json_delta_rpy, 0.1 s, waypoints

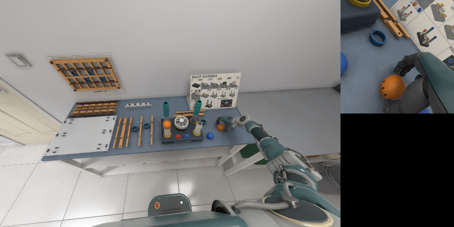R 552 -444 38, 0 0 -100, 94 34 0, 64, tips 15 7 124, 24 87 126, 6 87 125, -10 40 66, -22 40 59. Base. Camera 128 -13 787, 62 -5 -78, -9 -100 0

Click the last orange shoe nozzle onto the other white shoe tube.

{"arm": {"position": {"x": -0.1, "y": -0.6, "z": 1.0}, "rotation": {"roll": -0.3, "pitch": -0.4, "yaw": 0.7}, "grip": 0.58, "thumb": {"thumb_x": 0.0, "thumb_y": 6.0, "thumb_z": 0.0}, "index": {"index_x": 0.0, "index_y": -4.0, "index_z": 0.0}, "middle": {"middle_x": 0.0, "middle_y": -5.0, "middle_z": 0.0}, "ring": {"ring_x": 0.0, "ring_y": 0.0, "ring_z": 0.1}, "little": {"little_x": 0.1, "little_y": 0.0, "little_z": 0.1}}, "base": {"forward": 0.3, "left": 0.6, "turn_left": 0.0}}
